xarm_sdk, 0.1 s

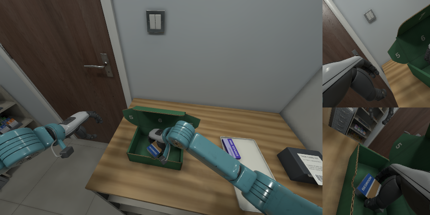R 468 3 33, 4 -1 -100, 74 67 2, 57, tips 15 10 125, 21 82 125, 4 82 125. L 488 248 152, 33 -24 -91, -92 13 -37, 46, tips 15 -17 124, 21 -77 126, 4 -78 125. Base. Head -2 42. Camera 167 -3 550, 74 -3 -67, -4 -100 0
right.set_servo_cartesian([467.6, 3.1, 32.9, 178.7, 1.8, 132.2])
right.set_gripper_position(504)
right.move_thumb(15.4, 9.7, 125.0)
right.move_index(21.0, 81.6, 125.2)
right.move_middle(4.1, 81.6, 125.2)
left.set_servo_cartesian([488.3, 248.1, 152.4, -157.9, -10.1, -102.1])
left.set_gripper_position(409)
left.move_thumb(15.3, -16.6, 123.9)
left.move_index(21.1, -77.3, 125.6)
left.move_middle(3.9, -78.1, 125.2)
base.move(0.0, 0.0, 0.0)
head.move(-2.2, 42.2)

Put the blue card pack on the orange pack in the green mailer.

right.set_servo_cartesian([467.6, 3.2, 33.2, 178.6, 1.8, 132.2])
right.set_gripper_position(523)
right.move_thumb(15.4, 8.7, 125.0)
right.move_index(21.0, 83.6, 125.2)
right.move_middle(4.1, 83.6, 125.2)
left.set_gripper_position(407)
left.move_thumb(15.4, -16.7, 123.9)
left.move_index(21.0, -77.9, 125.2)
left.move_middle(4.6, -78.3, 125.2)
base.move(-0.2, 0.2, 0.0)
